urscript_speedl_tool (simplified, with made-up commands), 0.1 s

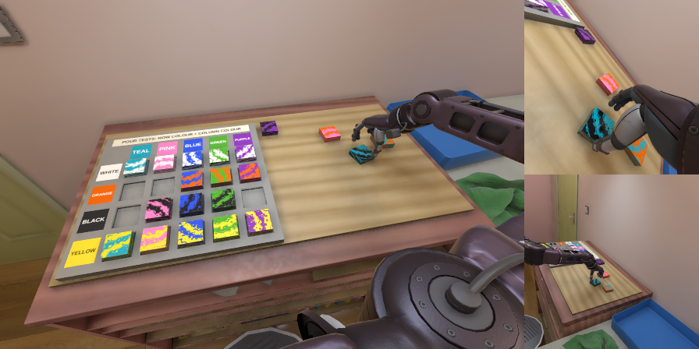R 289 440 483, 0 100 0, -44 0 90, 61, tips 13 2 105, 20 76 105, 5 76 105, -8 34 55, -18 33 50. Base. Head -31 50. Camera 1375, 0 76 65, 100 0 0

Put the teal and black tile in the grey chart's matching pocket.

speedl(in_tool([-0.003, 0.005, 0.066, 0.00, 0.00, 0.00]), a=5)
rq_move(62)
set_thumb([0.000, 0.000, 0.000])
set_index([0.000, 0.000, 0.000])
set_middle([0.000, 0.000, 0.000])
set_ring([0.000, 0.000, 0.000])
set_little([0.000, 0.000, 0.000])
set_base([0.000, 0.000, 0.00])
set_head([0.00, 0.00])
